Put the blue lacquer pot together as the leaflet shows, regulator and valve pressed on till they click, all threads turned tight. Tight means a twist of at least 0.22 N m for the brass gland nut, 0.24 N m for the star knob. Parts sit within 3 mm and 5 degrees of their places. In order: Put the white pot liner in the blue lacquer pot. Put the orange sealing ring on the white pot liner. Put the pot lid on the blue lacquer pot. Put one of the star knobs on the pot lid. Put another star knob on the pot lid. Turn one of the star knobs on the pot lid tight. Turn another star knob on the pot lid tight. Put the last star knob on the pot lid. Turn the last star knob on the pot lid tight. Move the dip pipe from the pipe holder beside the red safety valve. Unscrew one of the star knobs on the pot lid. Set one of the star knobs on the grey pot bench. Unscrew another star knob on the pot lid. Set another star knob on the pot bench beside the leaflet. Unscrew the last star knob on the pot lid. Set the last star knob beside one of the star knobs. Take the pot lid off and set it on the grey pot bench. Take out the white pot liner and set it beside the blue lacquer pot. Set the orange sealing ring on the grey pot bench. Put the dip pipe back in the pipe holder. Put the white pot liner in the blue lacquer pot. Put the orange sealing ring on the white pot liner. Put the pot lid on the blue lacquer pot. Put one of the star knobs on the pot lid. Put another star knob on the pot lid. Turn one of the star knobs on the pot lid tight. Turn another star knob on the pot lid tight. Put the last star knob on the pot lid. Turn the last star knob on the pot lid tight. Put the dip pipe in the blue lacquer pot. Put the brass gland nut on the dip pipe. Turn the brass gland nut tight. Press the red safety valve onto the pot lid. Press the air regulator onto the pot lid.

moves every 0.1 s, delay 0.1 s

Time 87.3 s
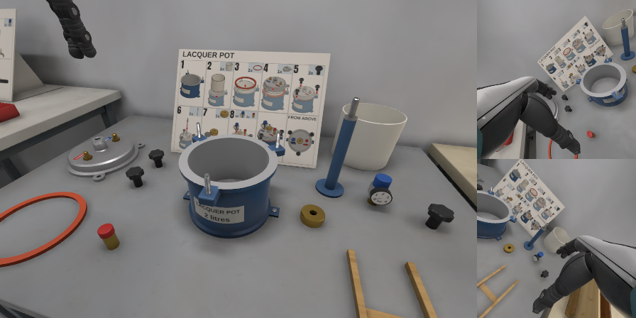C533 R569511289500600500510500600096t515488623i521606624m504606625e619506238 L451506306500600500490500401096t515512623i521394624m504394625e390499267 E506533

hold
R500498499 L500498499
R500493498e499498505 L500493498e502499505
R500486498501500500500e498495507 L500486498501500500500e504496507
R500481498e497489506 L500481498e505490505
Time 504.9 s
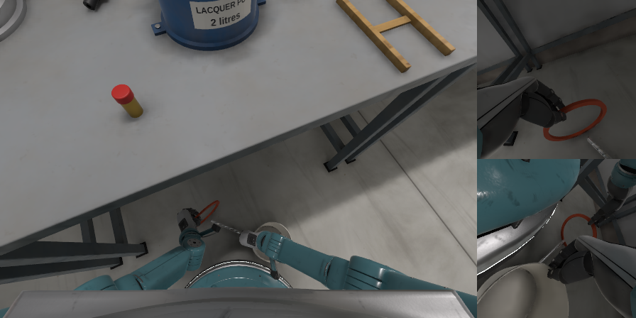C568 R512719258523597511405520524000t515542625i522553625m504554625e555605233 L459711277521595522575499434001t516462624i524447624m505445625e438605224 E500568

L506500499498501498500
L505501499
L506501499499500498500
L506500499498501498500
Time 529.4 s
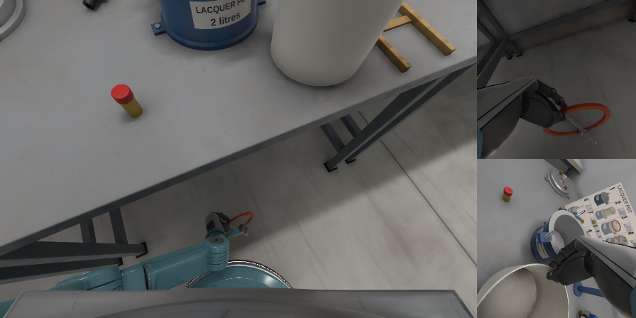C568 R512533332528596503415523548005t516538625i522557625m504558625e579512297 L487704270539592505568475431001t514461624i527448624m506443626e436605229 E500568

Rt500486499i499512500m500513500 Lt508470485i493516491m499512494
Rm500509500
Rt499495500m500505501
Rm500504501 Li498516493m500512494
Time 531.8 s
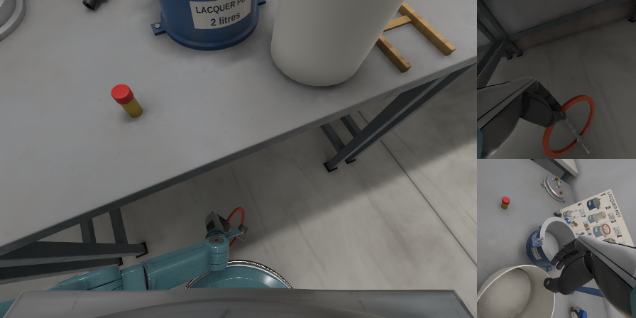C568 R512521332528596503415524548030t515524624i521569625m504569625e575506296 L487704270539592505568475431000t516460624i516443625m504447624e436605229 E500568

Rt500474501i496528501m501475469
Rt500469498i495529498m502478459 Lt500472487i503520491
Rt500476497i496520496m501492467
Rm501499479
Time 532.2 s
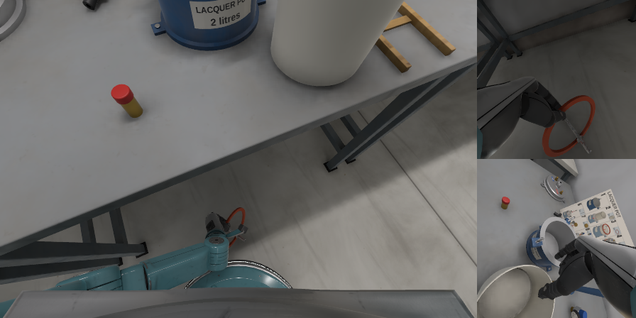C568 R512521332528596503415523548060t515496625i516600626m506543588e575506296 L487704270539592505568475431001t516460624i523444625m504444625e436605229 E500568

Li494514493m500512495
Lt505471486i493510495m500513494
hold
Ri500499500 Li499513494
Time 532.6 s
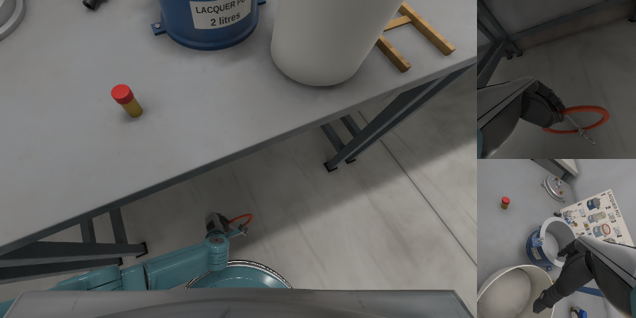C568 R512521332528596503415523548070t515488623i515602625m506544575e575506296 L487704270539592505568475431001t510460624i520447624m504442626e436605229 E500568

R502500498501499501500t501505501i500494500 L501498500
R506499494501499503500t501511501i500490500 L503495501499500501500
R511499489501498506500t500513501i500491499 L504494501498500501500t509472487
R515499484501498509500t500513500i500490499 L505493502498499501500
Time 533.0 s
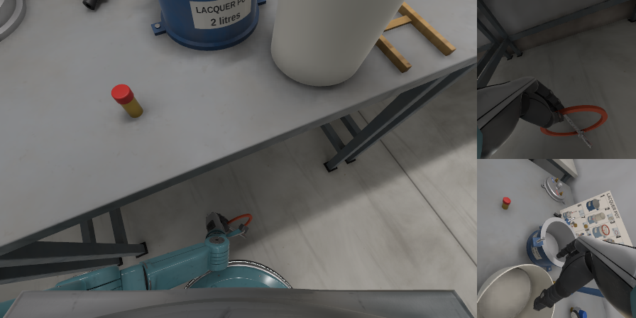C568 R514521331525597504414520547057t516496624i515593626m506544575e580508295 L487703270538592504568475431001t510460624i521447624m504442626e436605229 E500568

R520498480502497511500t500512500i500488500 L504493502498499501500
R524497476502496513500t500512500i500487500 L505492502498500501500
R526497474502495515500t500512500i500487500 L505493502498500501500
R527497473502495516500t500511500i500489500e545521476 L505493502498500500500t510472486i499514493m501514493
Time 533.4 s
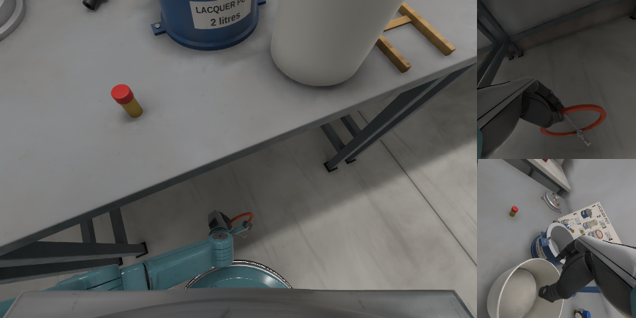C568 R522520322508599508410504543036t515511624i515578625m506544575e597516290 L489700271536593501569474432001t511460624i521446624m504442626e436605230 E500568

R527497472502495515500t500510500i500495500 L505493502498499500500
R527497472503496515500t500509500i500496500 L504493502498499501500
R528499472502495516500t500504499i500493499m500500499 L505493501498500501500
R528500472502495516500t500499500i500498500m500500499 L505493501498500501500
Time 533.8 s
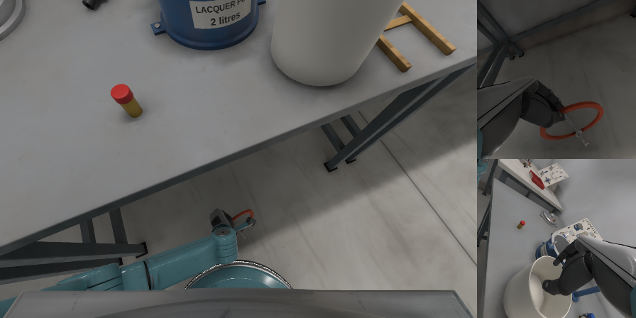C568 R532519310485598513409481537020t515522624i515570625m506544574e615525276 L491697272535593499570473434001t513460624i521445624m504444625e437605230 E500568

R529506472502493514500t500502500i500498500 L505494502498500501500e506499498
R531516472502490511500t501512498i501491498m500500498 L506494502498500501500e507499496
R529527475501488506500t500502500i500501500m500500501 L506494501498500501500t508472487i499517493m500511495e506500497
R525537480500486501500 L505494502498499501500
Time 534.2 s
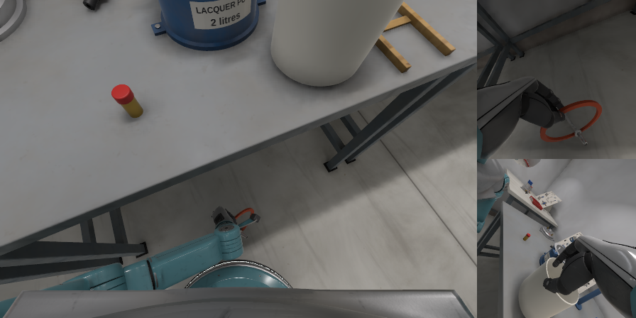C568 R544523299466593513411463525010t516528623i516563624m506544573e629533253 L493695272534594496570472435001t514460624i521445625m504444625e439605230 E500568

R520543486500485496500 L505494502498499501500
R516546489500486493500 L506493502498500501500e506500499
R513548491499486491500 L506494503498500501500t508470486i494516492m501512494e508500497
R513548492499486490500 L505494502498499501500e508500496
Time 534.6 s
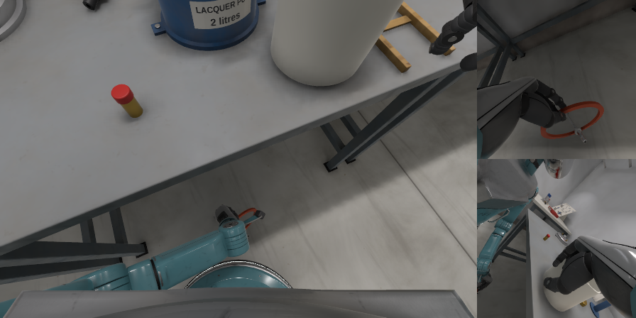C568 R552542292469595507405469506017t515525624i516568625m506544574e632533241 L496692273533594494571471436001t515461624i526447625m504444625e441605229 E500568

R513548493500486490500 L506495502498499501500e507500498
R513547492501487490500 L506494502498500501500e507499501
R512547492500487490500 L505494502498500501500e506499503
R512548493500488490500 L506494502498500501500t508469485i491515492
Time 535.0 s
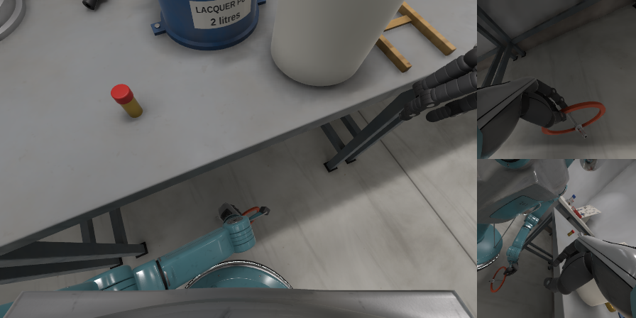C568 R558562289482598502402482487017t515524624i516569625m506544574e632535240 L498690274531595491572471437001t515462625i528449624m505444625e444605229 E500568

R512549494500490490500 L507495502498500501500
R513549494500493491500 L507495503498499501500e505500507
R512548495499498491500 L506495502498499501500t509469485i492516491e503499509
R512549497498503491500 L506495503498500501500e503499510
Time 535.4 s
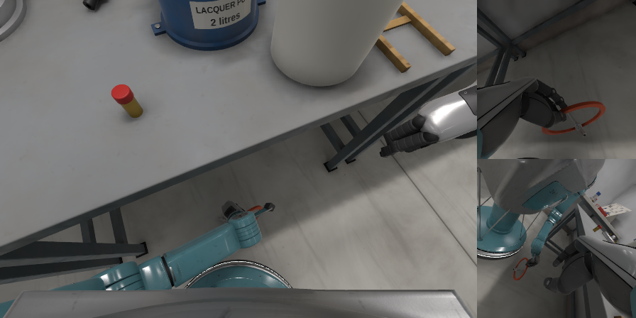C568 R564583286494600500404495474017t515524624i516569625m506544574e632538240 L500687275530595489573470439001t515462625i527448624m505444625e447604232 E500568

R510544499498508492500 L507495502498500501500e505498508
R508538501499512493500 L507495503498500501500t510469485i498516493m500510495
R506531503499515494500 L506495502497500501500
R505525503499516496500 L506495502
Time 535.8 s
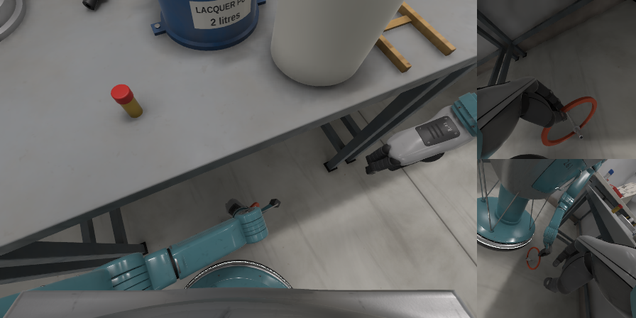C568 R568602286506600497401506490017t515524624i516569625m506544574e632541239 L503685275528595486574469440001t519462625i527446625m504447624e449604235 E500568

R504521504499516497500 L505496502499499500500t505469485i493519490m500508496
R504520504499516497500 Li491520490
R503521504499516497500
R503521504499516497500 Lt505469485i498518492
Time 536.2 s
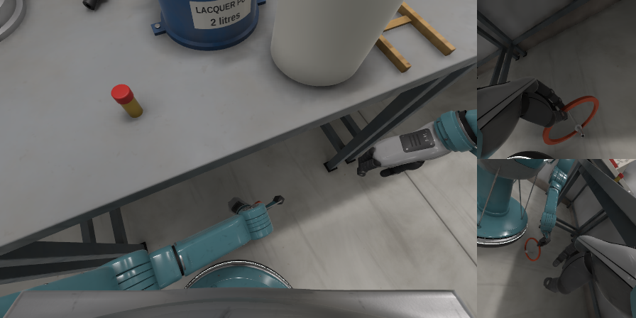C568 R570610287509599493401510511017t515524624i516569625m506544574e632541237 L505684276528595485574469441000t519462625i521445625m504448624e450604235 E500568

R503520505499516497500
R504520504499516497500
R504520504500516497500 Lt503470485i502517492
R504521504500516497500
